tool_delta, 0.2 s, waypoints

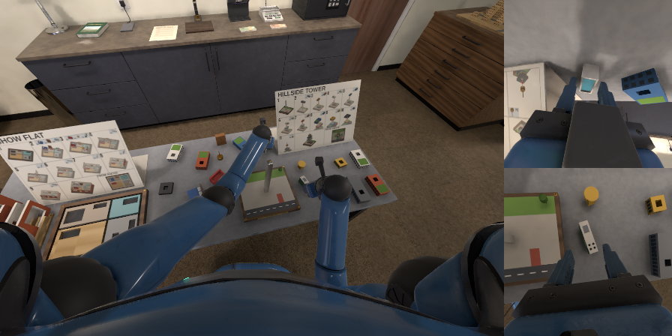R 240 644 348, 3 87 50, 94 -20 28, 54. L 61 710 613, 10 87 48, -98 1 20, 42. Base. Head 0 56. Camera 741, 0 83 56, 100 0 0

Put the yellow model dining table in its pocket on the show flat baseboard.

R500500500 L501500500500500500460
